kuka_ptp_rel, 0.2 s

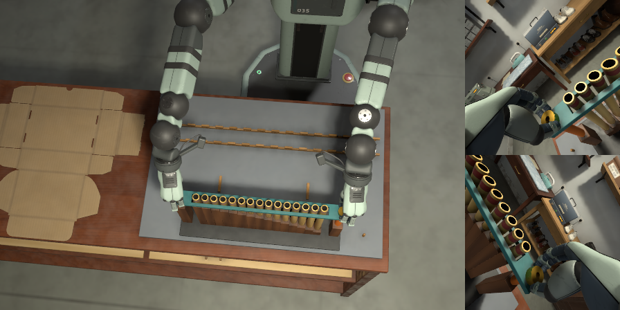R joints 128 18 10 54 10 -37 -36, 697 -324 254, 2 -8 -100, 98 18 0, 18, tips 5 23 104, 20 53 105, 6 55 104, -8 36 47. L joints 130 -11 5 58 7 -35 15, 699 96 255, 1 -5 -100, -99 -13 -1, 19, tips 19 -24 104, 21 -56 105, 5 -55 105, -8 -36 46. Torso joints 679. Base. Camera 1066 -74 1664, -33 -8 -94, -10 99 -5

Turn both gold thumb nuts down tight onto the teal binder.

R: PTP_REL {A1 0.07, A2 0.05, A3 -0.02, A4 0.09, A5 -0.02, A6 0.03, A7 -0.01}
R: GRIP(18.4)
R: SET_thumb({thumb_x -5.3, thumb_y -8.2, thumb_z 2.1})
R: SET_index({index_x 1.0, index_y 4.8, index_z 1.0})
R: SET_middle({middle_x 0.5, middle_y 5.2, middle_z 1.2})
L: PTP_REL {A1 0.08, A2 -0.04, A3 0.02, A4 0.08, A5 0.02, A6 0.02, A7 0.02}
L: GRIP(19.9)
L: SET_thumb({thumb_x 3.6, thumb_y 6.5, thumb_z 2.0})
L: SET_index({index_x 0.5, index_y -4.2, index_z 0.6})
L: SET_middle({middle_x 0.0, middle_y -5.0, middle_z 1.1})
